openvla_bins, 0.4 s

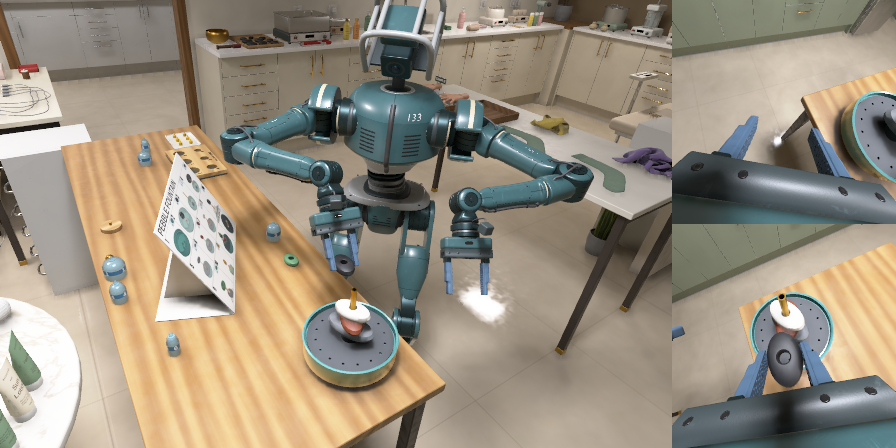R 18 89 1004, 19 98 -5, -93 17 -33, 45. L 304 153 1028, -2 99 -15, -100 -3 -3, 70. Base. Camera 820, 5 -84 -55

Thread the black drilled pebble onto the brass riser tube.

143 142 73 126 163 149 82 128 128 128 128 128 128 162 128 128 128
